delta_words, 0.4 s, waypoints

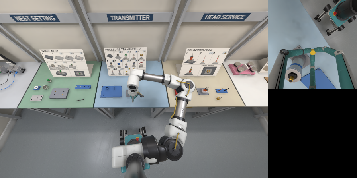R -7 841 320, 0 100 0, -90 0 -43, 11, tips 0 -10 198, 11 7 199, -11 7 199. Base. Camera 1778, 0 90 45, 100 0 0

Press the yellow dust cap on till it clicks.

R left 19 up 65 away 79 open 3t500518493i476485488m524485488 B500500500
